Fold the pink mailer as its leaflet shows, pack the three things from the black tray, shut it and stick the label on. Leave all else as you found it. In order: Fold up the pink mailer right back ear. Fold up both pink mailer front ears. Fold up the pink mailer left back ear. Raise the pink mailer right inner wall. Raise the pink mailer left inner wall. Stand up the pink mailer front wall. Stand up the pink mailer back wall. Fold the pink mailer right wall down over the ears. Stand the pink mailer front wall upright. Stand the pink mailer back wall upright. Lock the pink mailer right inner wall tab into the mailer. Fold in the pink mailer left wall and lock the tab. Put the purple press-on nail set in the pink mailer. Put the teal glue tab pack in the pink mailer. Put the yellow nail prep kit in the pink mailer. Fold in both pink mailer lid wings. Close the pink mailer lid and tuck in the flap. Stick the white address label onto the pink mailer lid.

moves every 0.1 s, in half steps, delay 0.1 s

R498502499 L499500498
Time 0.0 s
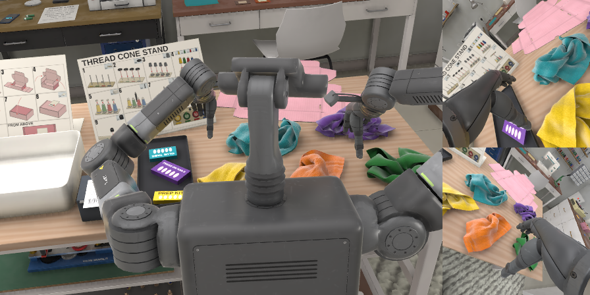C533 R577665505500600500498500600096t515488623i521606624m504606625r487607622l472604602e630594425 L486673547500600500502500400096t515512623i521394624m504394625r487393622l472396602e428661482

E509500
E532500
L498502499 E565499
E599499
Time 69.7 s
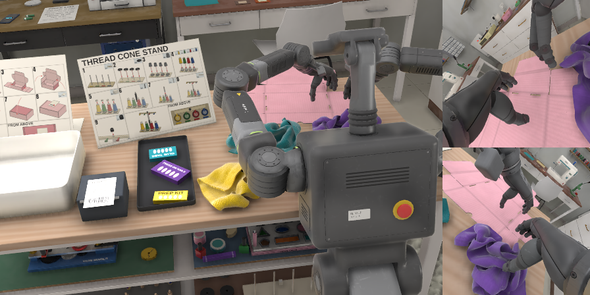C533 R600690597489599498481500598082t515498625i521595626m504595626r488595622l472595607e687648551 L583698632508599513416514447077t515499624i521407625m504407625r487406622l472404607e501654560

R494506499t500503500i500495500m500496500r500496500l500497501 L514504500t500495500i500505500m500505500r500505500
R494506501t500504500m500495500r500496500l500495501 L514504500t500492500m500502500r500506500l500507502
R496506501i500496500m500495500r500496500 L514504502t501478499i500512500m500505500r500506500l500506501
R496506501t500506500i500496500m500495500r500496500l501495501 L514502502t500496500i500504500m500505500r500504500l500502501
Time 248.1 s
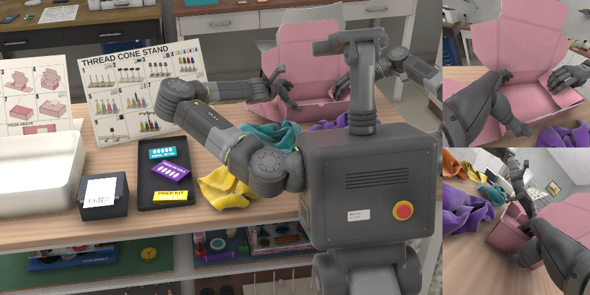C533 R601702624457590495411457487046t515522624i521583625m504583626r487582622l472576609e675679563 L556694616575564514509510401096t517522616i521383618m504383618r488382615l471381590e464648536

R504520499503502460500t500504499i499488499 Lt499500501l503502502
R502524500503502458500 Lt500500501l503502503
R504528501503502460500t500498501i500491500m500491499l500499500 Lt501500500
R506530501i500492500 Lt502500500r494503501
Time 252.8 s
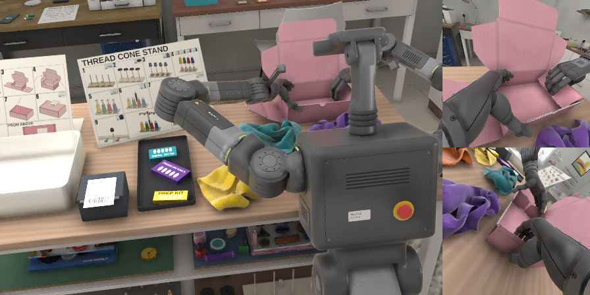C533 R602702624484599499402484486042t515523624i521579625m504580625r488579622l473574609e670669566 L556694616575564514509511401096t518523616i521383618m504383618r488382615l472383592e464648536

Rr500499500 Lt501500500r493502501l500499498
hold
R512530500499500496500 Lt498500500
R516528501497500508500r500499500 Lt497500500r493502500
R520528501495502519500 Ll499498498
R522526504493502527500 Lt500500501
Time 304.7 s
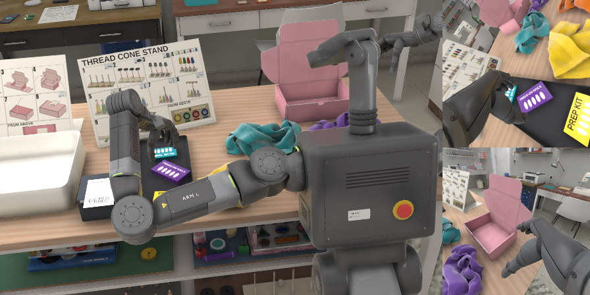C533 R625667622445581480448486584096t515488623i521604625m504607625r487607622l472604602e695656544 L451689539496600502439499421070t515496624i521411626m504410626r487409622l473408608e445681455

hold
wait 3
L511530495
L520558493500498500500t500501500i500499500
L520572493
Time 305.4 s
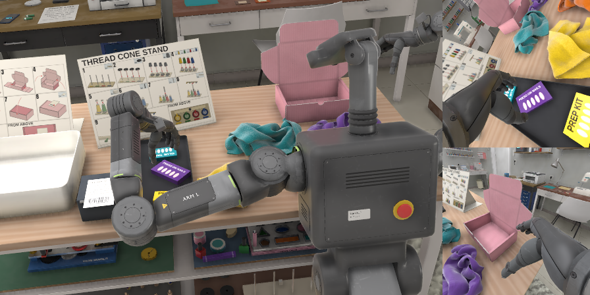C533 R625667622445581480448486584096t515488623i521604625m504607625r487607622l472604602e696656544 L452692538496600502439499421070t515496624i521411626m504410626r487409622l473408608e445681455

L514564495502498501500e513516475
L507554498e510514483
L504544498e508510486
L501526498e504504495
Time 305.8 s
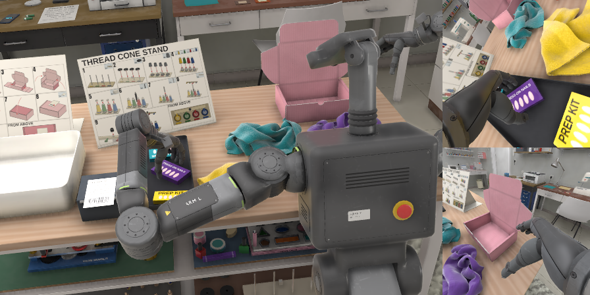C533 R625667622445581480448486584096t515488623i521604625m504607625r487607622l472604602e696657544 L455703538495600502440499420072t515497624i521410626m504410626r487409622l473408608e448685449

hold
hold
Lt500498500i500501500m500502500r500502500l500502501
Lt500496501i500501500m500501500
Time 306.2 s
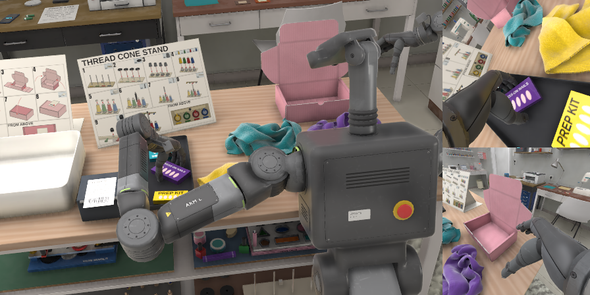C533 R625667622445581480448486584096t515488623i521604625m504607625r487607622l472604602e696656544 L455706538496600503439499420072t515497624i521409626m504410626r487409622l473408608e449685447

Lt501492500i500503500m500502499
R501500498 Lt501488500i500505500m500503499
Lt500489499i500506500
Lt499505500i500502500m500500501
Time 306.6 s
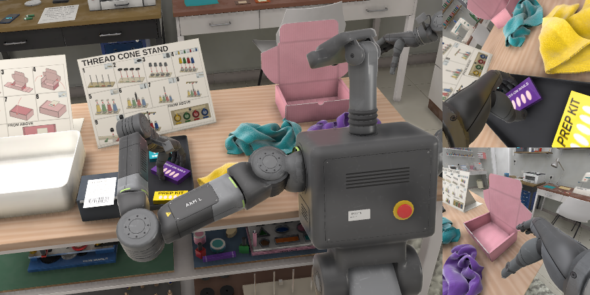C533 R625667622445581480448486584096t515488623i521604625m504607625r487607622l472604602e695656544 L455706538496600503439500420061t516488625i521411626m504412625r487411622l473410609e449685447

L501502498t500510500
Lt500510500
Lt500501500i500502500m500503500r500502500l500502500
Lt500495500m500501500r500503500l500503500
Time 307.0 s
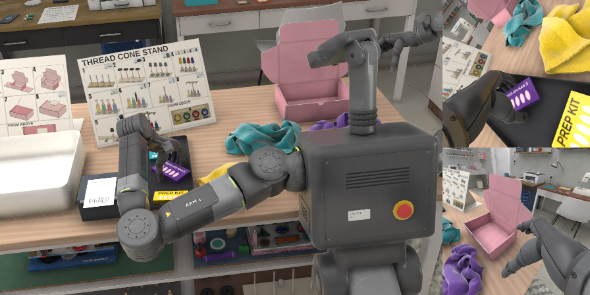C533 R625667622445581480448486584096t515488623i521604625m504607625r487607622l472604602e695656544 L455706538496600503440499420068t515495624i521412625m504412626r487411622l473410609e449685447

Lt500489500i500504500m500502499
Lt501487499i500506500m500502499
Lt500493500i500505500m500503500r500503500l499499499
Lt500492499i500506500m500504500r500506500l499502499
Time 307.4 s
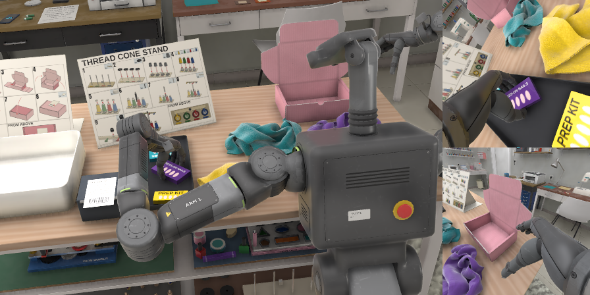C533 R625667622445581480448486584096t515488623i521604625m504607625r487607622l472604602e695656544 L455706538496600503440499420057t515487624i521415625m504414625r487414622l474416610e449685448

Li500506500r500502500
Lt500490499i500508500m500505500l499503498
Lt500489499r500501499
hold
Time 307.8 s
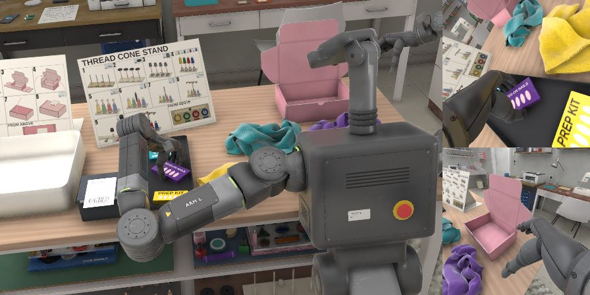C533 R625667622445581480448486584096t515488623i521604625m504607625r487607622l472604602e695656544 L455706538496600503440499420055t515486624i521416625m504416625r487415622l473419609e449685448

L501500498l500501500
L501482498
L501460498
L500444500
L501446498
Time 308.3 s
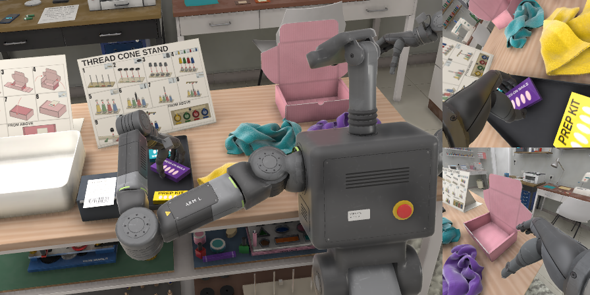C533 R625667622445581480448486584096t515488623i521604625m504607625r487607622l472604602e695656544 L455703538495600502440499420055t515487624i521417626m504416626r487415621l473421609e448684449

L501464498
L501486498
hold
hold
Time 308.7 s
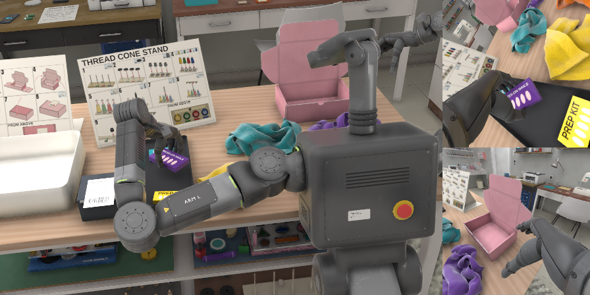C533 R625667622445581480448486584096t515488623i521604625m504607625r487607622l472604602e695656544 L455695538495600502440499420055t515487624i521417626m504416626r487415621l473421609e447683451

L501472498
L504440501500498500500e485486534
L521416513500494500500e478474554
L542418528500490500500e477468562
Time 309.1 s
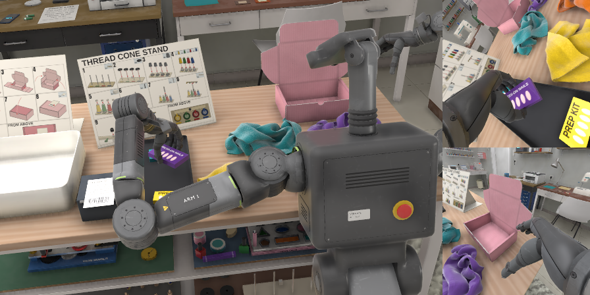C533 R625667622445581480448486584096t515488623i521604625m504607625r487607622l472604602e695656544 L455690538495600503440499420055t515487624i521417626m504416626r487415621l473421609e446681454

L570440546500488500500
L588472556500486500500
L599494565500484500500
L599500567500484500500
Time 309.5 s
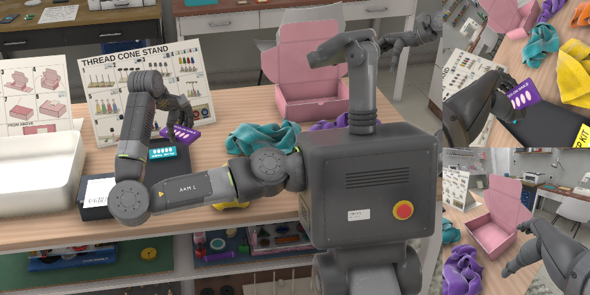C533 R625667622445581480448486584096t515488623i521604625m504607625r487607622l472604602e695656544 L467677546495600502446499416055t515487624i521417626m504416626r487415621l473421609e442675465

L599502567500484500500
L602502567500484500500
L602502567503482500500t499489499m500504499r501501501
L599502565503482500500e514448599
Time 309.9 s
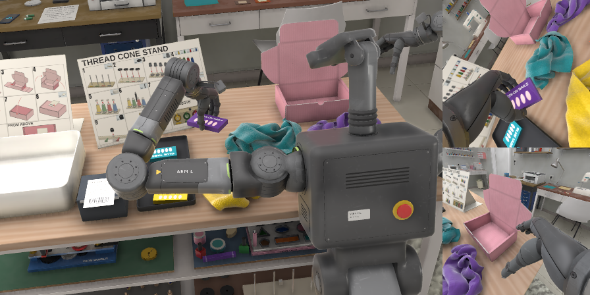C533 R625667622445581480448486584096t515488623i521604625m504607625r487607622l472604602e696656544 L486677560495600500456498410055t515487624i521417626m504416626r487415621l473421609e440666481

L599502565501484498500e523444608
L601502566500484500500e530442611
L599504567500484500500e542446615
L599502567503484500500
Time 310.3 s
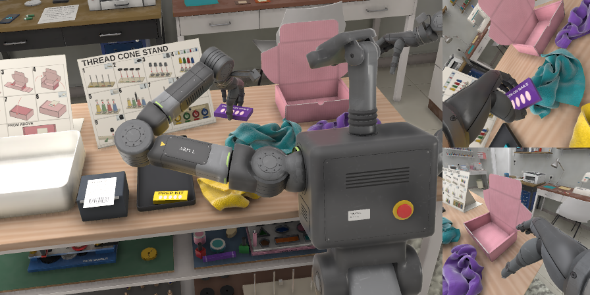C533 R625667622445581480448486584096t515488623i521604625m504607625r487607622l472604602e696656544 L506678573494600500466498406055t515487624i521417626m504416625r488415622l473421609e444656502

L598502566503484500500
L601500566503482500500
L601502566500482500500e582458602
L599504565500484500500e587460591
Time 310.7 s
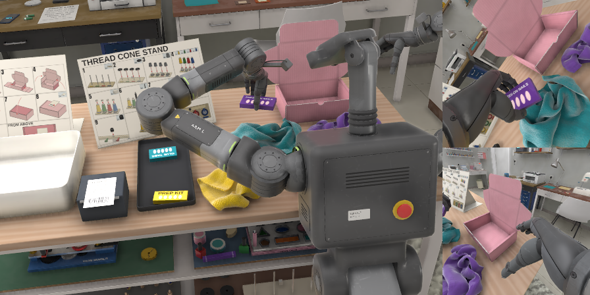C533 R625667622445581480448486584096t515488623i521604625m504607625r487607622l472604602e696656544 L526678587494600500477499403055t515487624i521417626m504416625r488415622l473421609e456647524

L596502565501484498500e593468583
Re496490502 L598502566503484500500e602470577
L598504566502484501500
L598500566503484500500
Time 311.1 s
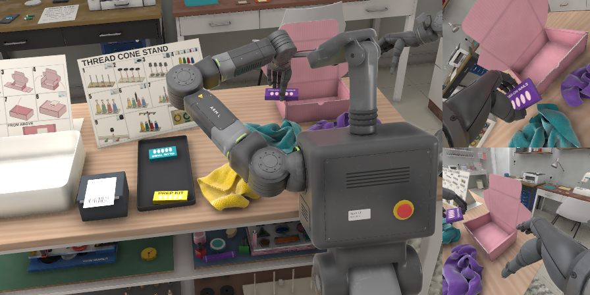C533 R625668622445581480448486584096t515488623i521604625m504607625r487607622l472604602e696656544 L545678600494600499489498401055t514487624i521417626m504416625r488415622l473421609e474641541

L596502565501484498500
L595502564501484498500t502489499r499501499
L595508564500484500500e625500539
L590516563502484501500e626504530
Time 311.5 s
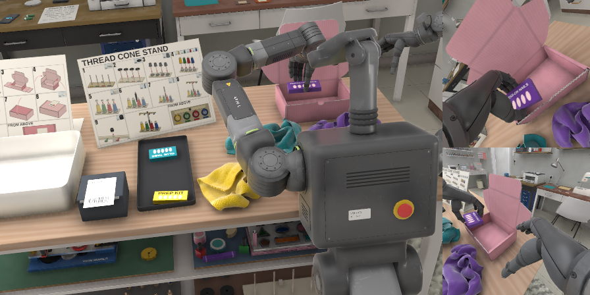C533 R625667622445581480448486584096t515488623i521604625m504607625r487607622l472604602e696655544 L565678614494600498500498400055t514487624i521417626m504416625r488416622l473421609e497639553

L576540553503486500500r500502500
L553566539503490500500
L526586522501494498500
L507592510
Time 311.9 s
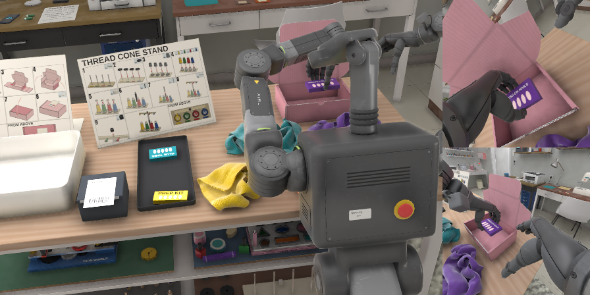C533 R626667622445581480448486584096t515488623i521604625m504607625r487607622l472604602e696655544 L581686625494600498509498400055t515487624i521417626m504416625r487418621l473421609e518642559

L499588502501498498500e502536511
L498580499
L497560498
L498544496
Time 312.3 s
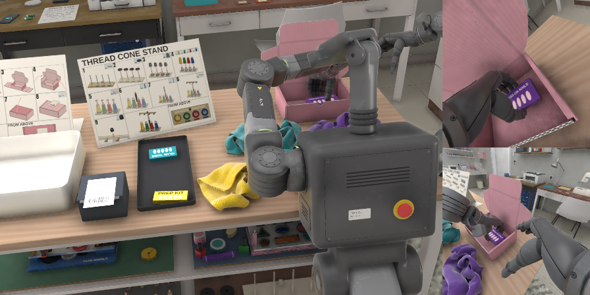C533 R625667622445581480448486584096t515488623i521604625m504607625r487607622l472604602e696655544 L582702627495600498511499401055t515487624i521417626m504416625r487419621l473421609e519650561

L497522498
Lt500491499i500504500m500502500
Lt500497500i500501500m500501500r500501500
Lt500501500i500499500m500499500r500500499l500499500
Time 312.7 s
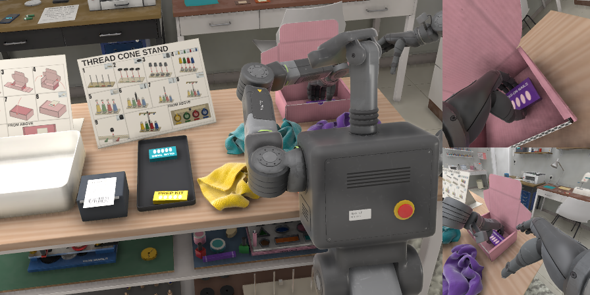C533 R625667622445581480448486584096t515488623i521604625m504607625r487607622l472604602e696655544 L582707626495600499511500401055t515487624i521417625m504417625r487417621l473421609e519653562

Lt500501500i500498500m500498500r500499500l500498500
Lt500501500i500497500m500497500r500498500l500497500
Lm500499500l500498500
Lt500502500i500495501m500499500r500498500l500498500
Lt501504500i501493501m500499500r500497500l500498500
Li501492501l500498500
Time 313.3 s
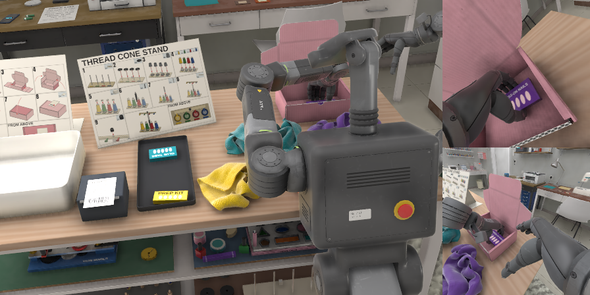C533 R625667622445581480448486584096t515488623i521604625m504607625r487607622l472604602e696655544 L582707627495600499511500401058t515490624i521417625m504415625r487415621l473418609e518653562

Li501491500
Lt500501500i501491500
Lt500499500i501490500
Lt500499500i501489500
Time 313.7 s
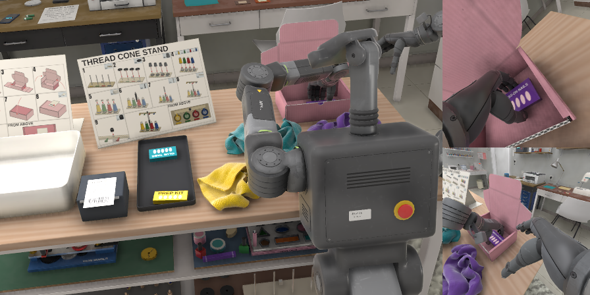C533 R625667622445581480448486584096t515488623i521604625m504607625r487607622l472604602e696655544 L583707626495600500511500401063t516493624i521417626m504414625r487413621l473416609e518653562

Li501488499
hold
Li502491499
hold
